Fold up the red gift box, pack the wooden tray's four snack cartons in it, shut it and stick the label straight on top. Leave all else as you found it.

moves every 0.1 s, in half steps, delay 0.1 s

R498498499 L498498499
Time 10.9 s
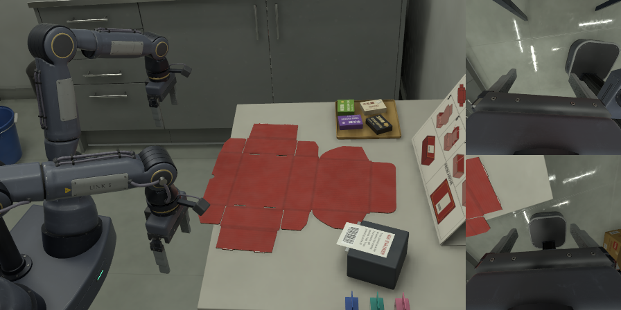C538 R444729464500600500469500405110e373652436 L424739614500600500469500405110e374648564

B500502500
B500507499
B499515497
B499523495
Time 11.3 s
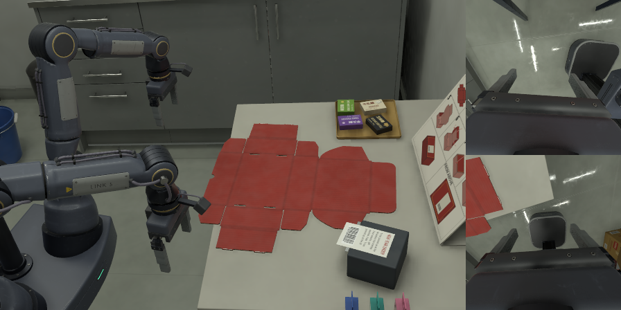C538 R445729465500600500468500405110e374652437 L425739615500600500468500405110e374648565

B499531494
B499538493
B499544492
B499550491
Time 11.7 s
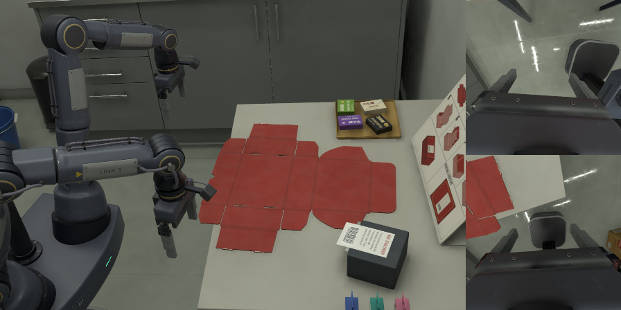C538 R448729476500600500467500406110e376652447 L431739627500600500467500406110e379648576

B499557490
B498562489
B498566488
B498570487
